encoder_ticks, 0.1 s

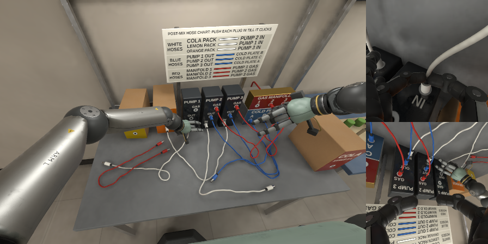R joints 121 100 -110 123 -61 8 -7, 490 -391 328, 54 38 -75, -58 82 0, 26, tips 0 -22 129, 23 102 129, 0 21 131, -23 102 129. L joints 79 -1 -121 57 -27 -3 69, 672 -115 41, 37 -40 -84, 1 91 -42, 0, tips 0 10 129, 23 -78 145, 0 -8 132, -23 -78 145. Torso joints 813. Base. Camera 132 -13 738, 66 -8 -75, -13 -99 0
3430,3182,796,3450,1357,2144,1968,26,0,-22,129,23,102,129,0,21,131,-23,102,129,2951,2038,669,2701,1746,2015,2829,0,0,10,129,23,-78,145,0,-8,132,-23,-78,145,813,0,0,2048

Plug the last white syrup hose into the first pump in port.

3430,3182,796,3450,1357,2144,1968,26,0,-23,129,23,102,129,0,21,131,-23,103,129,2951,2037,670,2695,1743,2021,2827,0,0,17,128,23,-95,135,0,-13,129,-23,-94,136,813,0,0,2048
